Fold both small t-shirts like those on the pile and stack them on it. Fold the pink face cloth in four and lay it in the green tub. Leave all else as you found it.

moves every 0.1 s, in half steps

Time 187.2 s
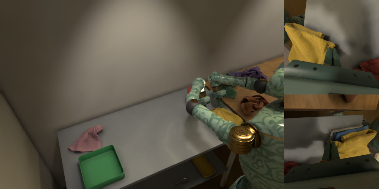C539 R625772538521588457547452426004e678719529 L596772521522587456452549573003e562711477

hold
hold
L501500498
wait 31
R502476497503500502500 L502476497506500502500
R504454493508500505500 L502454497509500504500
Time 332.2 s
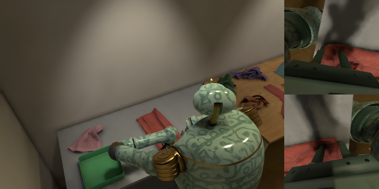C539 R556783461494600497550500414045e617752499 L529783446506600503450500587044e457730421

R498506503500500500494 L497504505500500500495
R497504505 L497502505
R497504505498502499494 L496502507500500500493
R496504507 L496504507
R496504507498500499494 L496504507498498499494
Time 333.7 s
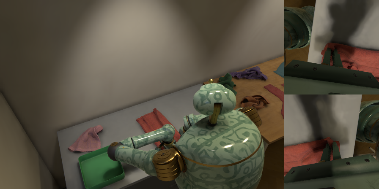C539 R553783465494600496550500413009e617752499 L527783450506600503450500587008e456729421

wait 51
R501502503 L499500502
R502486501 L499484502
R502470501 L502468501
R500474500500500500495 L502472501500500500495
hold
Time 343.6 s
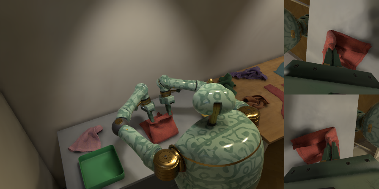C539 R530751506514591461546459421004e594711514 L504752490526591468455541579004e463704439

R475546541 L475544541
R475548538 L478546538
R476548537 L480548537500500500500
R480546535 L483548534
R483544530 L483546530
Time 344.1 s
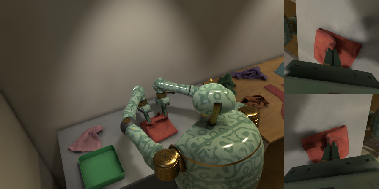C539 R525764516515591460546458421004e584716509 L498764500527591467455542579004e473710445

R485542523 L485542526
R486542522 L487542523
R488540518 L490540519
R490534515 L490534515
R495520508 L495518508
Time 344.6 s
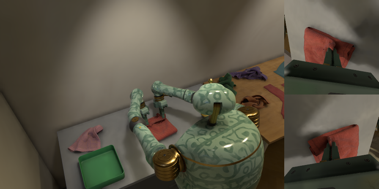C539 R522774521515591461546458421004e574718502 L495774505527591468455541579004e484714451

L499506502
hold
hold
L500498500
hold
hold
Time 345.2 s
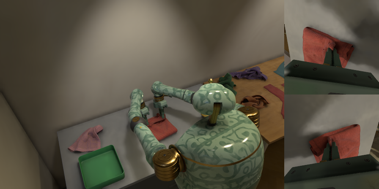C539 R522774521514591461546459421004e574718501 L495774505526591468455541579004e485715451

hold
hold
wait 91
R501496498505500503510 L501496498505500503510
R501492496510500507518 L502492497510500507518
R502490494512500508500 L502490497512500508500
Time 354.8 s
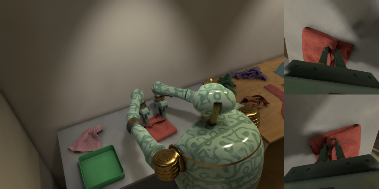C539 R522773520512593466547464419022e578720504 L495773505523593472453536581022e480715449

R502490494513500509512e538522515 L505490496514500507513
R503496495515502510500e539524514 L505494496516500508500
R503500495518502509512 L503500495519500510512
R504502493519500510500 L503502495521500511500e460516469
R502502494520498513500 L502502497521500511500
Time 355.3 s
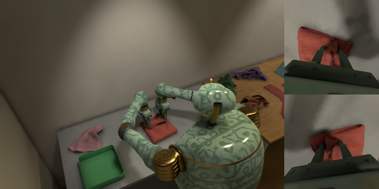C539 R522773519503598481549482415046e588726508 L496773504515598488451518586047e469717441

R498506503518500512500 L497504505518500509500
R493506514517500511500 L492506512515500510500
R490506519512500508500 L488506518513500509500
R487502523511500505500 L487502523510500507500
R485500523509500504500 L486500525509500504500
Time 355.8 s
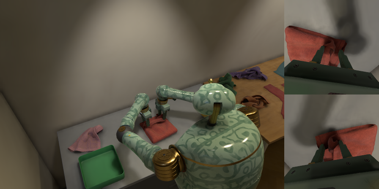C539 R520774524496600494550496413046e592729508 L493774509507600500451504587047e467719439

R485498523508500505500 L487498523509500504500
R486500522508500505500 L486500522508500505500
R487500523508500505500 L487500523508500505500
R486500525508500505500 L486500525508500505500
R486498525508500505500 L485500523508500505500
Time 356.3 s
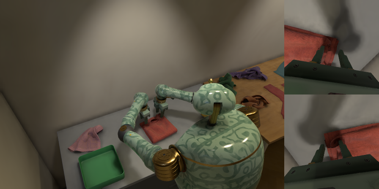C539 R516775530491600500550505413046e589729507 L490775515503600508450495587047e469719440

R486498525511500505500 L486498522508500505500
R487500523510500507500 L487498523509500504500
R486500522508500505500 L487498523509500504500
R487498523508500505500 L487498523508500505500
R489480517508500505500 L488482518510500507500
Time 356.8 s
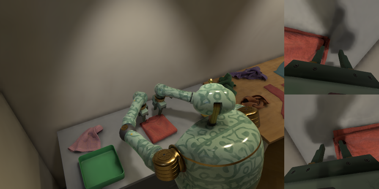C539 R512774536487599508550514414046e587728506 L486774521499599515451487586047e471719442

R496466509507500504500 L495464511508500505500
R504456493503500499500 L504456493503500502500
R513456477497500498500 L514456475495500497500
R518456469493500496500 L516458468492500495500
R518460469492500495500 L518458469492500495500
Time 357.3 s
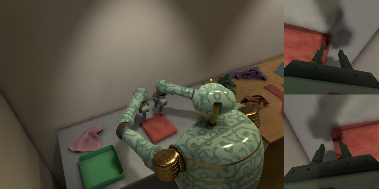C539 R515763533488599507550513414046e589725509 L488764517500599514451488586047e467714440

R513474480 L513474480
L505490492
hold
hold
hold
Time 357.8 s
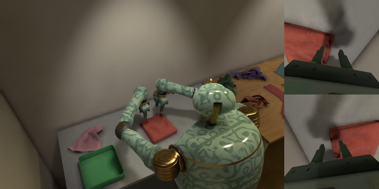C539 R516761531489599506550510414046e590723510 L489761516501599513451489586047e466713440

R508514484495500497500 L510514485495500497500
R518532469489502495503 L517532470489500495503
R524542463487502494500 L520542463487502494500
R522542467488502492500 L519540464488502492500
R514548478 L514548475
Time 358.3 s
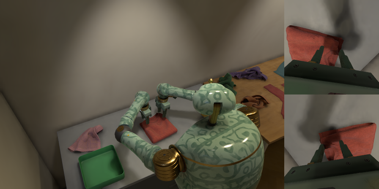C539 R520771524494600497549500413049e593727509 L493770508506600504451499587050e465717438

R504550491 L504552491
R501554498 L501556498
R500550500 L500550500
R501534498499500502497 L500534500500500500497
R501518498499500502509 L501516498500500500509
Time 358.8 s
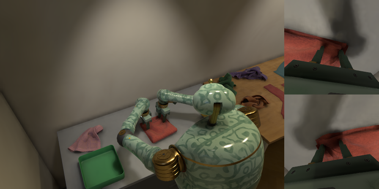C539 R520781523493600497549500413047e593733506 L493782508506600504451500587047e467724437

R504510498 L502506497
R503508495499500497494 L503506495500500500493
R505508492 L503504492
R505508492498500499490 L503504492499500502493
R505508492 L503504492
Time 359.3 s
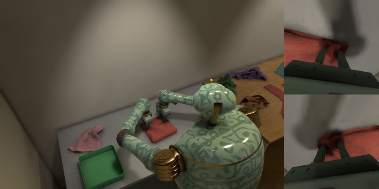C539 R521781522493600497549500413038e594734507 L494782507506600504451500587036e467724436

R505508492500500500490 L504504493500500500492
R505508492 L505504492
R505510492498500499492 L504504491500500500493
R505510492 L504504491
R507508490498500499491 L504504493498500499492
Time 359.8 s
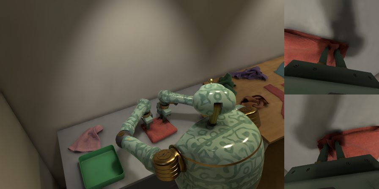C539 R521781521493600497549501413016e595734507 L495782505506600504451499587016e466724435

R508510491 L504504493
R508510491499500497492 L503506492498500499492
R507510493 L504506491
R505510492499500497495 L504506491500500500495
R504510493498500499495 L502506494500500500495
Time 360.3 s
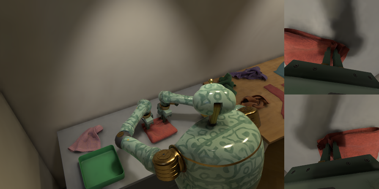C539 R522781519493600497549501413010e596735507 L496782504506600504451499587009e465724434

R505510496498500499495
R504510498498500499495 L501506498
R504510498499500497495
hold
R503506499 L501502498
R503486499e497498501 L501482498
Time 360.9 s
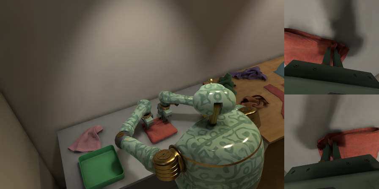C539 R522781519493600497549501413009e597735507 L496782504506600504451499587009e465724434

R504462498 L502458497
R503444495 L503442495
R505442492 L504442491
R504462493 L503462492
hold
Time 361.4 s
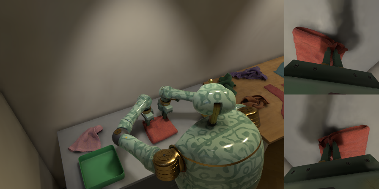C539 R523770518494600497549500413009e597729510 L496770502506600504451499587009e462718434

L500498500
hold
R501498498 L501498498
hold
hold
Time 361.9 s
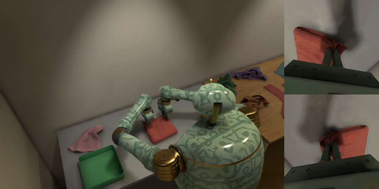C539 R523770518494600497549500413009e597729510 L496770502506600504451500587009e462718435

hold
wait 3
R505484492 L505486492
R508470484 L508470484
R511460479 L511460479
R513458477 L513458477
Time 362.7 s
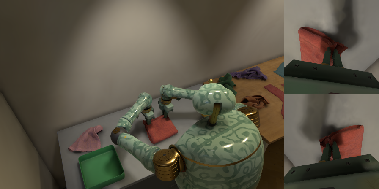C539 R525765515494600497549500413009e598726512 L498765500506600504451500587009e460715434

R515454477 L515454474
R516452472 L516450472
R518448469 L518448469
R520448465498498499500 L519448467
R521446464 L523446465
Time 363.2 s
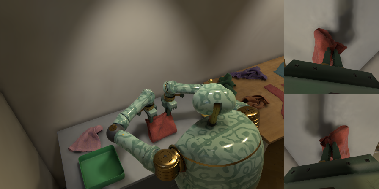C539 R529753508494600497549500413009e602717516 L502753492506600504451499587009e456706432

R524446463e511460509 L522444462498498499500
R524444460e511460509 L525444459
R525446459 L526446457
R527448455 L527448455
R528448454 L529448457
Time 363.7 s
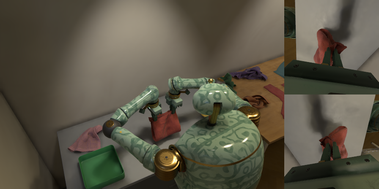C539 R535739498494600496549500413009e605705518 L508739482506600504450500587009e454694429

R528450454 L531452453
R528454454500498500500 L529454452
R529460452 L529460452
R529464452e506464499 L529464452
R529468452e506468499 L529468452
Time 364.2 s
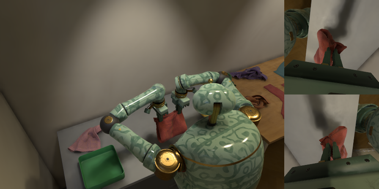C539 R542728485493600497550500413009e608693519 L516728470506600503450500587009e454683426

R528474454e502470497 L526474453
R525480454e499474497 L525480454
R524486456 L524486456500498500500
R521490461 L524490460
R519494467 L520494465
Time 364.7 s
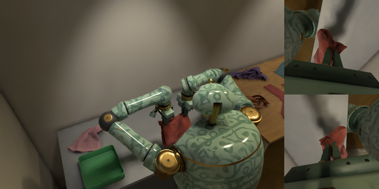C539 R549723474493600496550500413009e608687518 L522723458506600504449499586009e454676424

R513496477 L513498477
hold
hold
L500498500
hold
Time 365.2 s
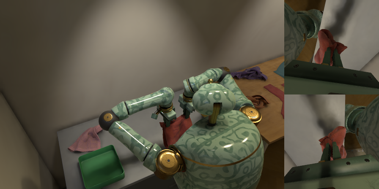C539 R550723471494600496550500413009e608686518 L523723456506600503449500586009e454675424

hold
hold
hold
hold
hold
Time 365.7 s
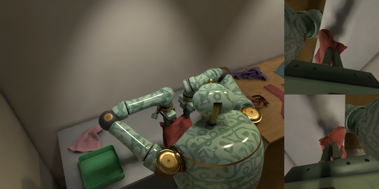C539 R550723471494600496550500413009e608686518 L523723456506600503449500586009e454675424

hold
hold
hold
hold
hold
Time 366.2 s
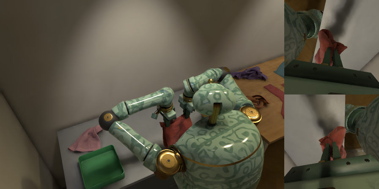C539 R550723471494600496550500413009e608686518 L523723456506600503449500586009e454675424

hold
hold
hold
hold
hold
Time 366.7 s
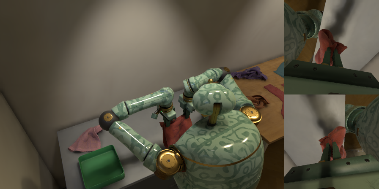C539 R550723471494600496550500413009e608686518 L523723456506600503449500586009e454675424

hold
B500499500
B499495500
B497488499
B496480498
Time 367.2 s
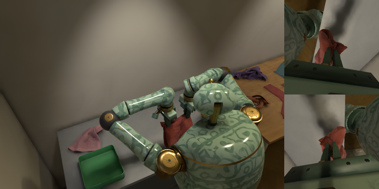C539 R552723472494600496550500413009e610686519 L525723456506600504450500586009e457675424

B494473496
B493466496
B491460495
B490454495
B489450494
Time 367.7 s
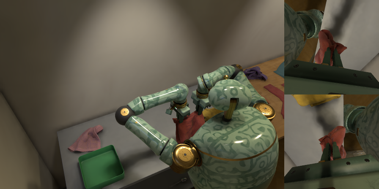C539 R571723478494600496549500413009e630686524 L544723463506600503451500587009e475675432

B488447494
B487444494
B487443494
B487443493
B488443493
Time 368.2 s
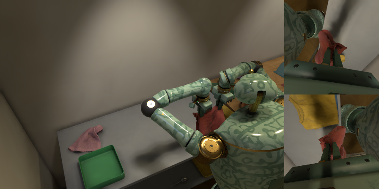C539 R602723487493600496547500412009e661686531 L575723473506600503453500588009e504675443

B488444494
B489448494
B489452494
B490457495
B492462496
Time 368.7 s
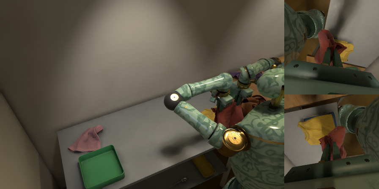C539 R630723495493600497545500411009e690686538 L602723481506600503455500589009e532675453

B493468496
B495475497
B496484498
R497500498501500498500 B498491499
hold
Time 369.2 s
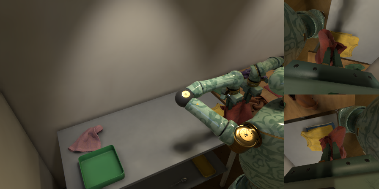C539 R642723498493600497544500410009e703686540 L615723484506600503456500590009e543675457

hold
hold
hold
hold
hold
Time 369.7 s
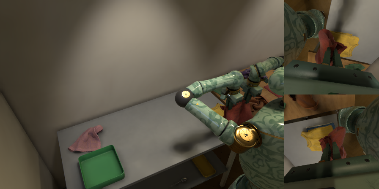C539 R642723498494600497544500410009e703686540 L615723484506600503456500590009e544675457

hold
hold
hold
hold
hold
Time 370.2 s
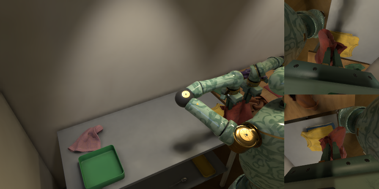C539 R642723498494600497544500410009e703686540 L614723484506600503456500590009e543675457

hold
hold
hold
hold
hold
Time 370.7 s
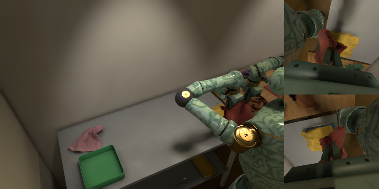C539 R642723498494600497544500410009e703686540 L614723484506600503456500590009e543675457

hold
R502508501 L502508501
R502518501 L503520502
R499526504 L499528504
R497528508 L495530508
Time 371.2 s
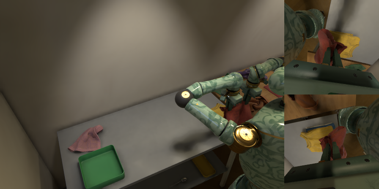C539 R642726499494600497544500410009e703688541 L615726485506600503456500590009e543678458

R494530513 L492530512
R492532516498500499500 L492530516498500499500
R490532522 L490532522
R488532526 L487532527
R486530529499500502500 L484530528
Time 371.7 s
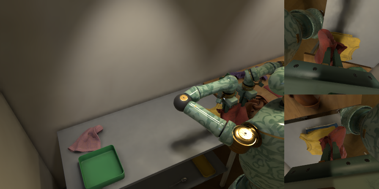C539 R640735504495600496544499410009e703696542 L612735490507600502456501590009e542685460

R484528532e500542500 L482528531498500499500
R481526536500500500500 L483528534
R481528536 L480528537
R481528536500500500500 L481528536
R483528534 L483530534500500500500
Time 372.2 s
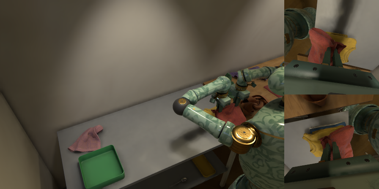C539 R635742513495600495544497410009e703706541 L607742499507600501456502590009e542693461

R484530532500500500500 L484532532
R486530529500500500500 L485530531500500500500
R492520519 L491518518
hold
hold
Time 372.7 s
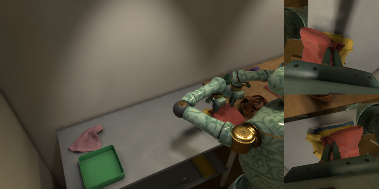C539 R632748519495600494544497410009e703711541 L604748505508600500456503590009e542698462

hold
L500500500
hold
hold
hold
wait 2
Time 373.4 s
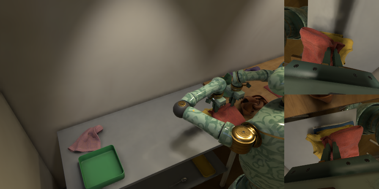C539 R632748519495600494544497410009e703711541 L604748505508600501456503590009e542698462

R498504503 L498504503
R495510508 L496508509498500499500e503516502
R494516513498500499500 L494516513
R496520514 L494520513
R496524514498500499500e499530494 L494524513
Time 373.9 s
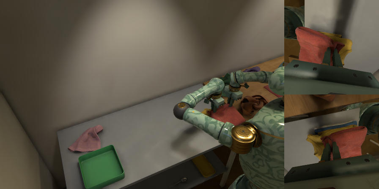C539 R631752522496600493544496410009e702713540 L603752508508600500456504590009e543702462

R493524514 L496526514498500499500
R494528513 L496528514
R495528511500500500500 L495528511498500499500
R497526508497500501500 L497526508
R498526506 L498526506497500501500
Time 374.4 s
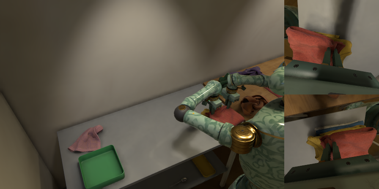C539 R630759525496600491545494411009e702720538 L602759511509600498456506590009e544707463

R499522504 L499524504
R501518503498500499500 L499518502498500499500
L500510500
R500504500
hold
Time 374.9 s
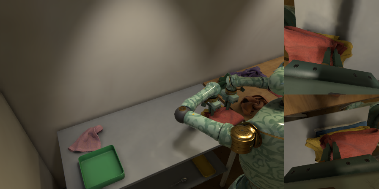C539 R630763526497599490545493411009e702723538 L602763512509600497456507589009e545710463

hold
hold
R501498498
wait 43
R498500503502502501510 L498498503500500500509
R496500507502500501518 L496500507502500501518
R496500509502500501500 L495500508
